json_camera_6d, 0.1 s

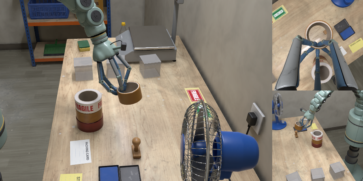R -59 0 1166, 34 88 32, -93 35 3, 13, tips 0 -13 188, 7 -2 192, 11 15 190, -4 6 190, -14 -5 189. Camera 849, 2 -83 -55
{"arm": {"position": [-0.059, 0.000, 1.166], "rotation": [0.090, 0.308, -0.947, -0.935, 0.354, 0.026], "gripper": 0.013, "thumb": [0.000, -0.013, 0.188], "index": [0.007, -0.002, 0.192], "middle": [0.011, 0.015, 0.190], "ring": [-0.004, 0.006, 0.190], "little": [-0.014, -0.005, 0.189]}}

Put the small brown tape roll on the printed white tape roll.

{"arm": {"position": [-0.109, -0.013, 1.177], "rotation": [0.191, 0.369, -0.910, -0.945, 0.319, -0.069], "gripper": 0.000, "thumb": [0.000, -0.011, 0.187], "index": [-0.009, 0.003, 0.184], "middle": [0.004, 0.005, 0.186], "ring": [0.002, -0.003, 0.184], "little": [-0.006, -0.002, 0.185]}}
